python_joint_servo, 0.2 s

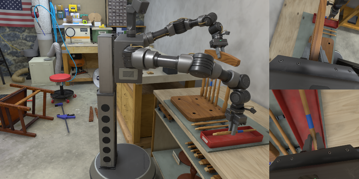R joints 95 32 -127 59 -63 21 -74, 629 -421 78, 0 0 -100, 25 -97 0, 15. L joints 113 7 -94 52 -69 33 -108, 671 7 408, 14 -54 -83, -97 -25 0, 24. Torso joints 710. Base. Camera 110 -1376 680, -2 93 -36, 100 3 2
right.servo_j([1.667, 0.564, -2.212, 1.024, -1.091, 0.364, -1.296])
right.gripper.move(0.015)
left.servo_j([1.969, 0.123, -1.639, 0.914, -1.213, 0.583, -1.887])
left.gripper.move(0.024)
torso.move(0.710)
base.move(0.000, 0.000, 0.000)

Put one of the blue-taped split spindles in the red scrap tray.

right.servo_j([1.608, 0.549, -2.212, 0.982, -1.048, 0.354, -1.300])
right.gripper.move(0.000)
left.servo_j([1.970, 0.125, -1.638, 0.916, -1.214, 0.583, -1.886])
left.gripper.move(0.000)
